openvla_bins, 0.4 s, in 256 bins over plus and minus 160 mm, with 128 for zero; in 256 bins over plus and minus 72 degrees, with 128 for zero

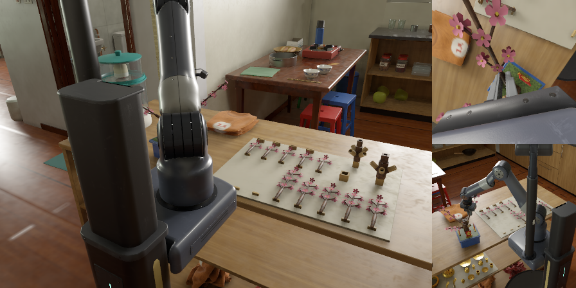R -90 -140 1367, 25 79 56, 15 54 -83, 11. Base. Camera 1449, -3 -90 -44

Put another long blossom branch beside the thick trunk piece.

121 134 130 128 127 128 1 128 128 128
